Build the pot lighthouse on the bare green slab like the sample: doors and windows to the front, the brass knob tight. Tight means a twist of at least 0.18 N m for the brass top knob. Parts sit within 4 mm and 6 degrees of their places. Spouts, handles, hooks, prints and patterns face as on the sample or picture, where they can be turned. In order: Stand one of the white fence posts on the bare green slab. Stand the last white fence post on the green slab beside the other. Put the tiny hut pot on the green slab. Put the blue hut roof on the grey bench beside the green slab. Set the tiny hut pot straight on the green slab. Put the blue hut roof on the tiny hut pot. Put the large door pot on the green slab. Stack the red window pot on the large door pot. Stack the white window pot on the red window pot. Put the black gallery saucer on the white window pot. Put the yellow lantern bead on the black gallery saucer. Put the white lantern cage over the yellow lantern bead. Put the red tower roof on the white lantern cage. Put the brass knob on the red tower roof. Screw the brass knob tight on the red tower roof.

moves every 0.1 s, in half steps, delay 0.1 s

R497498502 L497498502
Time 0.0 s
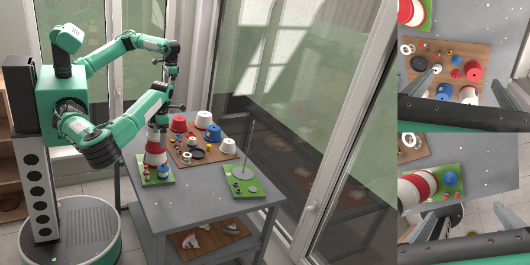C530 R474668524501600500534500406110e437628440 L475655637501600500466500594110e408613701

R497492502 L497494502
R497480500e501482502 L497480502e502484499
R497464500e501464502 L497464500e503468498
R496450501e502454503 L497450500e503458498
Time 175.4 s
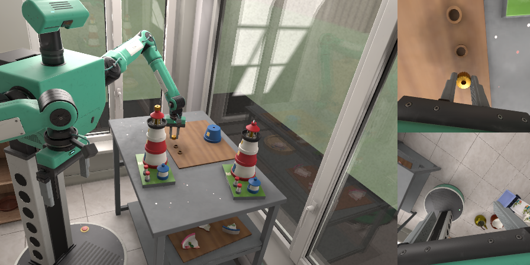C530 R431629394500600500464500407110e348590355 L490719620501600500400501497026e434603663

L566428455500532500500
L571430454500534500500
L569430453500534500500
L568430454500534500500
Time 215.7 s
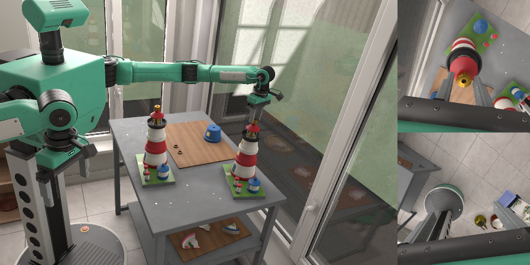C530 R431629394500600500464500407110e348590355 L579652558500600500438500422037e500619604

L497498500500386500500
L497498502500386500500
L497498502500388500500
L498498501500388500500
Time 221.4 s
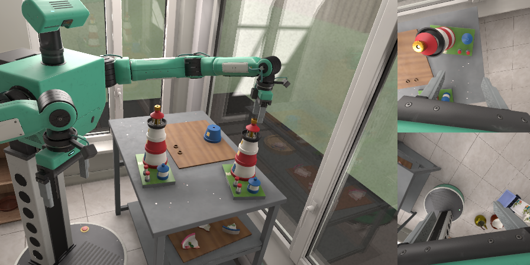C530 R431629394500600500464500407110e348590355 L573633528500600500506500400070e505605587

hold
hold
hold
hold
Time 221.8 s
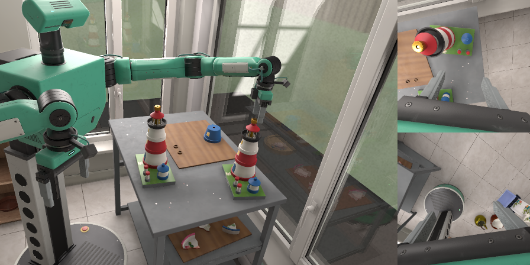C530 R431629394500600500464500407110e348590355 L574633528500600500506500400070e505605587

hold
hold
hold
hold
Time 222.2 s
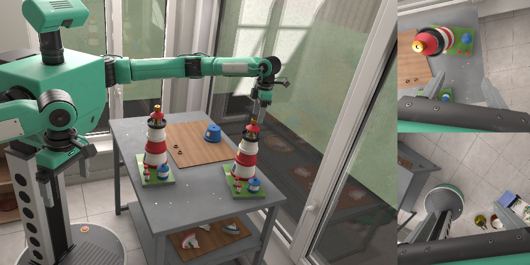C530 R431629394500600500464500407110e348590355 L574633528500600500506500400070e505605587

hold
hold
hold
hold
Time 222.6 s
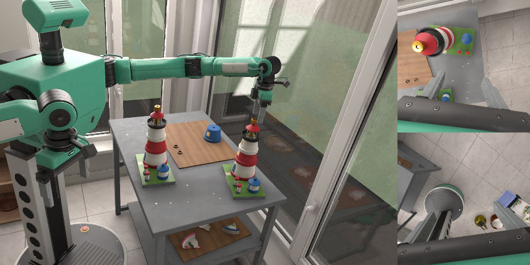C530 R431629394500600500464500407110e348590355 L574633528500600500506500400070e505605587

done
